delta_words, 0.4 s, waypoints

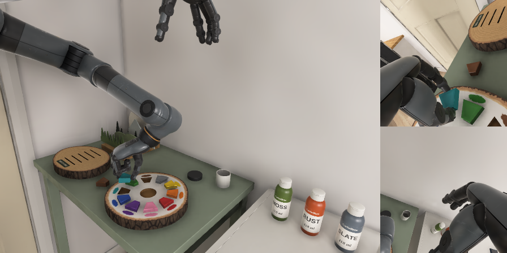R -13 -14 564, 0 100 0, 83 0 55, 96, tips 17 -13 122, 29 106 123, 6 107 125, -18 107 121. L -182 381 633, -9 100 1, 97 9 20, 14, tips 16 -25 124, 25 -66 125, 6 -45 64, -13 -42 57. Camera 453, 1 33 95, 100 -3 0

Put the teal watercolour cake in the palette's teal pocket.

R right 0t500500500 L left 2 down 8 near 21 cw 2 tipleft 1 close 14t503488498i499512497m500500500r500501500
